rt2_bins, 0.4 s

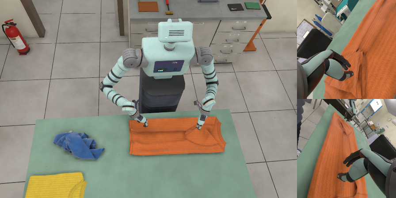R 352 -187 902, 0 0 -100, 54 84 0, 31, tips 13 18 105, 18 61 105, 3 61 105. L 396 203 901, 0 0 -100, -94 35 0, 12, tips 12 -27 104, 17 -51 105, 4 -52 105. Base. Camera 932 -285 2289, -48 10 -87, 10 99 6

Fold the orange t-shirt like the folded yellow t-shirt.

0 126 134 128 128 128 136 162 128 129 128 128 128 128 128 127 128 140 118 129 129 127 122 208 128 130 128 128 128 128 128 128 128 128 128 128
